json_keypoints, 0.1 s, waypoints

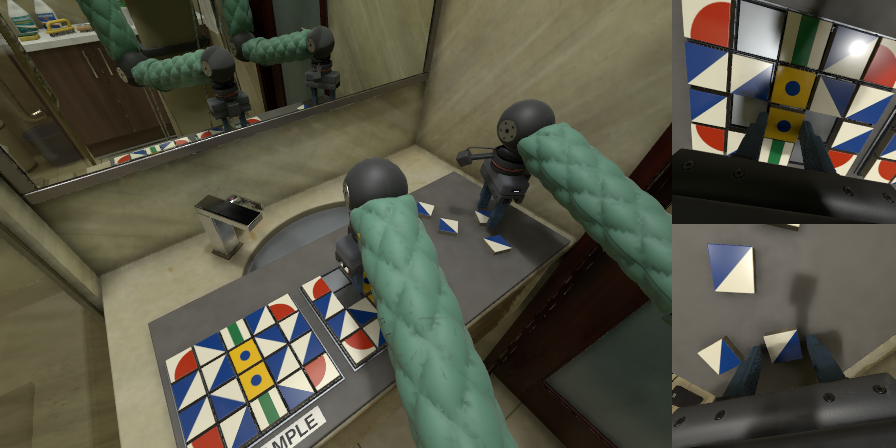R 564 -316 36, 0 0 -100, 83 -56 0, 54. L 569 17 39, -1 0 -100, -1 100 0, 39. Camera 316 236 510, 61 -37 -70, -54 -84 -3
{"right": {"points": [564.2, -315.9, 156.2, 533.0, -295.4, 36.3, 594.4, -337.0, 36.2]}, "left": {"points": [569.8, 16.6, 158.5, 568.8, 46.1, 38.5, 569.5, -13.0, 38.6]}}

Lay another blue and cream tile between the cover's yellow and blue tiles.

{"right": {"points": [564.3, -316.4, 152.7, 540.8, -300.4, 32.9, 586.3, -331.4, 32.5]}, "left": {"points": [569.2, 16.3, 155.0, 569.0, 53.1, 34.9, 569.3, -21.0, 35.1]}}
